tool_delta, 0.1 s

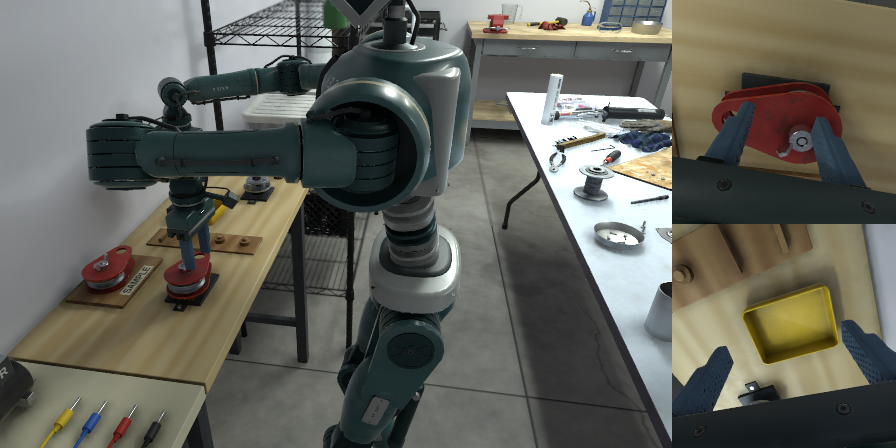R -388 526 1191, 0 100 0, -95 0 32, 100. L -290 579 887, 0 100 1, -26 1 -97, 53. Base. Camera 669, 0 49 87, 100 0 0

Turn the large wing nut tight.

R500500500500500500500 L468517501499500481501 B500500500
